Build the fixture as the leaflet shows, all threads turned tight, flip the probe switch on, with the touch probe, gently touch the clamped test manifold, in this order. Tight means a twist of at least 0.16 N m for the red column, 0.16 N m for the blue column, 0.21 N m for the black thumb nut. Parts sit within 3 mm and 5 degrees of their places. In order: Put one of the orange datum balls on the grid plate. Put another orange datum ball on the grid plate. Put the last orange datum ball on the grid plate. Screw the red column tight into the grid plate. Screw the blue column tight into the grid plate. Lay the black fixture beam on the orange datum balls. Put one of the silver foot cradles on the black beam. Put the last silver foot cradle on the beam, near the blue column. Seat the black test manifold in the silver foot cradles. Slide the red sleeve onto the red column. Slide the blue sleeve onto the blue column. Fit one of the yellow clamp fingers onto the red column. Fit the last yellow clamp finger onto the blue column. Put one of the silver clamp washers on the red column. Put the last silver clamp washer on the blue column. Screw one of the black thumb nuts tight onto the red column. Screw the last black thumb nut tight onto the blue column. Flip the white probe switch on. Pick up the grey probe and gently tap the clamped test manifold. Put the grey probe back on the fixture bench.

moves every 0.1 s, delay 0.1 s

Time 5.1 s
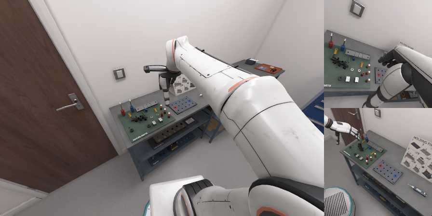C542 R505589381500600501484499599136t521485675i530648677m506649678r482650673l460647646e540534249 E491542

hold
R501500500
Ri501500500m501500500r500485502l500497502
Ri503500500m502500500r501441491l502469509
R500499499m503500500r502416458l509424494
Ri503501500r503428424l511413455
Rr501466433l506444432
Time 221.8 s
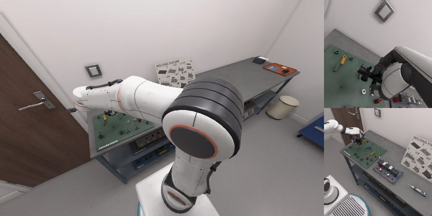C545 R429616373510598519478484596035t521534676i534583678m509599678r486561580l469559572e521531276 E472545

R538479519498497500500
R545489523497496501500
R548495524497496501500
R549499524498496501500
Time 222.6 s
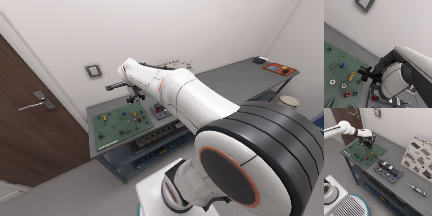C545 R463609390507599512467491594035t521534676i534583678m509599678r486561580l469559572e528532265 E472545

R549499524499496500500
R548499523498496501500
R548500523498496500500
R548499524499497500500
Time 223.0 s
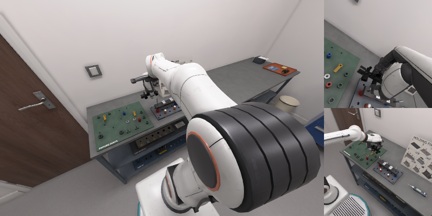C545 R484609400505599509462493592035t521534676i534583678m509599678r486561580l469559572e524532267 E472545

R547501523498497500500
R544510521498496500500
R538520518499497500500
R526531512499498500500
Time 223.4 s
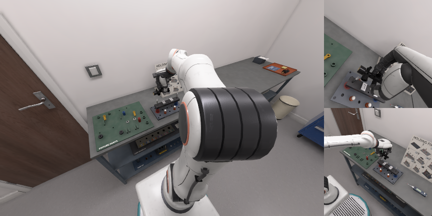C545 R504610410503600506456496590035t521534676i534583678m509599678r486561580l469559572e522531277 E472545

R515538506
R506537501
R501531499
R500517499
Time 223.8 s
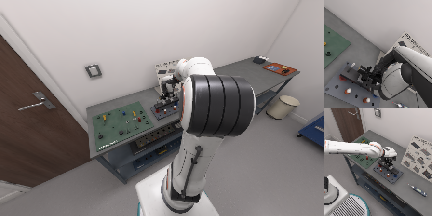C545 R512625414502600505454497589035t521534676i534583678m509599678r486561580l469559572e523532286 E472545

R499505499
hold
hold
R500499499
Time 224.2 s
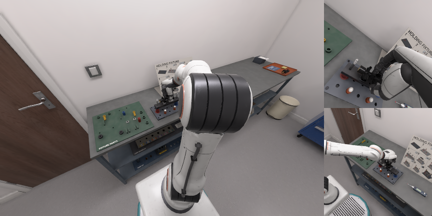C545 R512630414503600505455497589035t521534676i534583678m509599678r486561580l469559572e523532287 E472545

hold
R500499499
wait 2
R499502499499500500500
R499504499499500501500
R500505499499500501500
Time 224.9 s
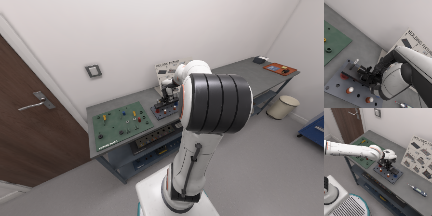C545 R512630414503600505455497589035t521534676i534583678m509599678r486561580l469559572e523532287 E472545

R501504499
hold
hold
hold
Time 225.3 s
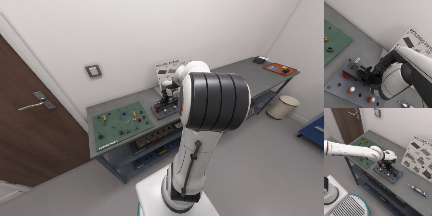C545 R512632414502600504454498589035t521534676i534583678m509599678r486561580l469559572e523532288 E472545

Rt501506499i499496499m500497499
Rt500501500i500499500m500499500
Rt500499500i500501500m500501500
Rt500499500i500502500m500502500
Rt500498500i500502500m500503500
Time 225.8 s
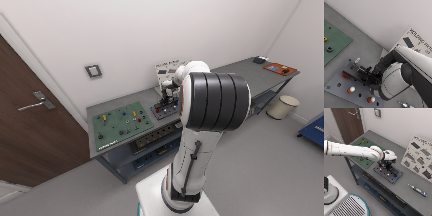C545 R512632414502600504455498589038t521533677i534584679m509601678r486561580l469559572e523532288 E472545

Rt500497500i500503500m500503500
R500500499t500492500i500512500m500508500r500497504l501498503
Rt500490500i499517499m500510500r500495505l501496505
Rt500494500i500519500m500507500r500499507l501497508
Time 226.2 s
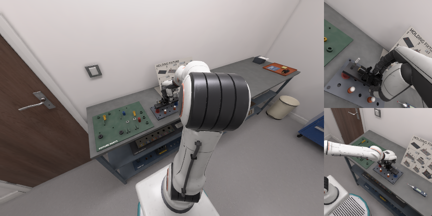C545 R512633414502600504455498589051t521528677i534592679m509607678r486559582l469558574e523532288 E472545

Rt500499500i500513500m500502500r500499505l500499504
Rm500498500l501500503
R500497500m500496500r500500503l501500502
R500489500m500497500r500500503
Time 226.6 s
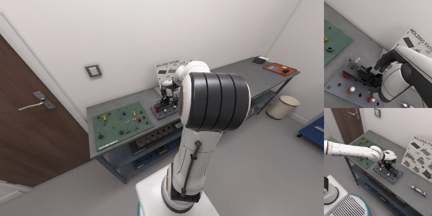C545 R512633414502600504455498589064t521524677i534608678m509610678r486557588l469556580e523532288 E472545

R499479499t500504500i500496500m500498500r500500506l500500504
R494476495500498500500t500509500i500490500m500493500
R486481490499496500500t500512500i500487500m500488500
R473492482499492500500t500511500i500488500m500488500
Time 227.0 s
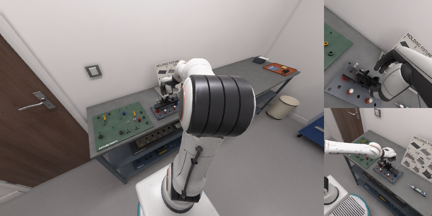C545 R510624413502600504453497588052t521530677i534602678m509605678r486557594l469555584e522532285 E472545

R462502474499488500500t500509500i500493500m500494500
R456508470499486500500t500503500m500495500
R456508470498486501500t500499500m500499500
R456508470498486501500t500503499i500497499m500497499r500500499
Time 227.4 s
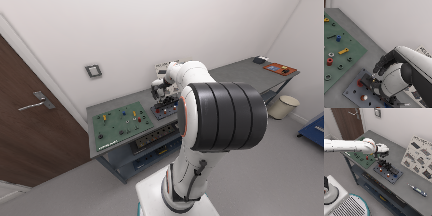C545 R493625401502600503438499578033t521540677i534592678m509594678r486557594l469556584e522531279 E472545

R456509470498486501500t500502500i500500499m500498500r499500500
R456508470498486501500t500503499i500499499r500500499
R456508470498486502500t501505499i500498499m500497499r500500497l501500497
R457511471498486502500t500499500i500501501m501500500r501500500l501500500
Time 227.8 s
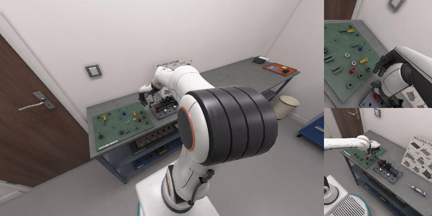C545 R474629389502600502423501564029t521542676i534591677m509592678r486557593l469556584e522531275 E472545

R461514473498487502500t500498501m500501500r500500501
R473520482499491502500i500502501m500501501l500500502
R488524491499496502500
R497517497
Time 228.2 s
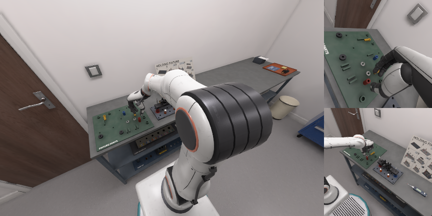C545 R460636379501600500414501550031t521540677i534592678m509592678r486557594l470555584e522531276 E472545

R500506499
hold
hold
hold
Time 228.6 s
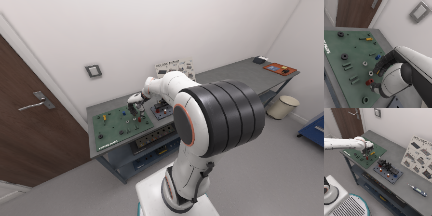C545 R459639379500600500414500550030t521540677i534592678m509592678r486557594l470556584e521531278 E472545

hold
hold
R501500500
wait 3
R502510500
R503521500
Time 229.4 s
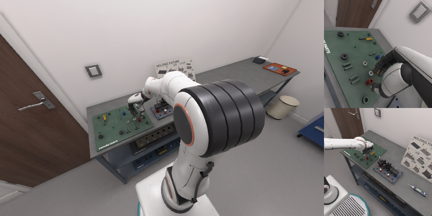C545 R459640379500600500413500550030t521540677i534592678m509592678r486557594l470556584e521531279 E472545

R502525500
R501521499
R501512499
hold
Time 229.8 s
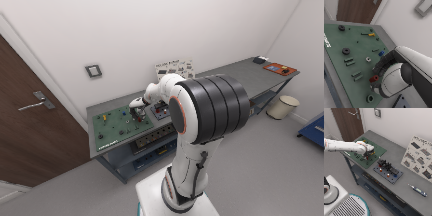C545 R460650379500600499413500550030t521540677i534592678m509592678r486557594l470556584e519532284 E472545

hold
Rt500504500i500496500m500497500
Rt500506500i500494500m500495500
Rt500506500i500494500m500494500
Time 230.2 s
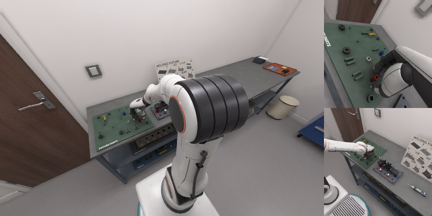C545 R460650379500600500413500550027t522542677i534590678m509590678r486557594l470556584e519532284 E472545

Rt500505500i500494500m500494500
Rt500505500i500494500m500494500
Rt500505500i500494500m500494500
Rt500502500i500494500m500494500
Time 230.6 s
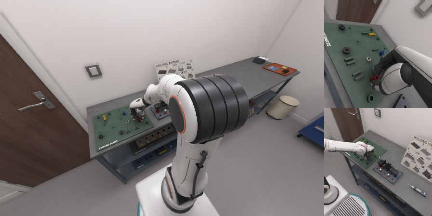C545 R460650379500600500413500550014t522548677i534583679m509583678r486557594l470556584e519532284 E472545

Rt500504499i499497499m500498499
Rt501510497i499496498m500497498r500500497l501500497
Rt501517494i498495497m500495496r500500496l501501496
Ri499493497m500494496r500500496
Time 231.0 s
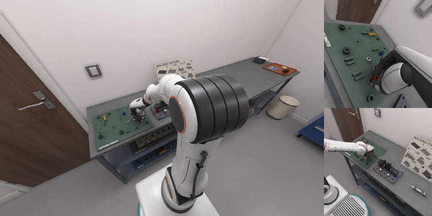C545 R460650379500600500413500550011t522549677i534581678m509582678r486557592l470556583e519532283 E472545

Rt501515495i498491497m499492496r500500496l501501496
Rt501514496m499491497r500500496
Rr500500496l501501497
Rr500501496l500501497
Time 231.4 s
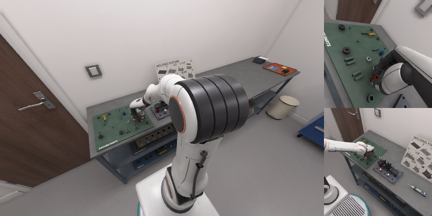C545 R460650379500600500413500550010t522550676i534581678m508581678r486557587l470557578e519532284 E472545

R500498500
R501488500m500493497r499501496l500501497
R502475501
R505465503500501500500r499501497l500501497
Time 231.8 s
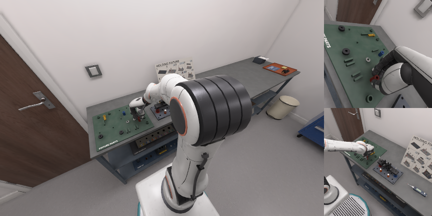C545 R460647379500600500413500550010t522550676i534581678m509581678r486558583l470558575e520532282 E472545

R509460507500502500500
R517460512500504500500r500502498
R524463517500505500500
R530469521500507500500
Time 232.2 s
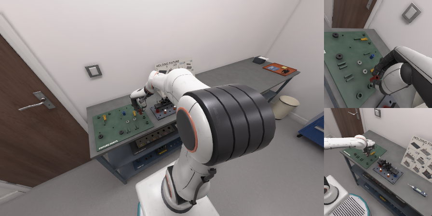C545 R465630383499600501416499554010t522550676i534581678m509581678r486559580l469559573e522531276 E472545

R533473524500508500500r500502499
R535474525500508500500
R536474525500508500500
R535475524500508500500
